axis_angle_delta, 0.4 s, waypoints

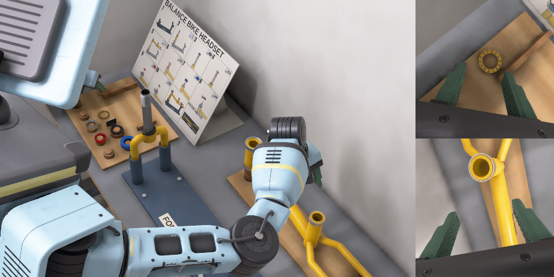R 644 -363 188, 18 -26 -95, -92 30 -26, 71. L 605 440 64, 53 19 -83, 37 -93 3, 48. Base. Camera -160 -758 1276, 51 46 -73, 68 -73 2

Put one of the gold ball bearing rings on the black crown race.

right position: 0.0 0.0 0.0
left position: 1.8 0.0 -0.2; rotation: 0.05 0.03 1.00 27.5
base: 0.0 0.0 0.0
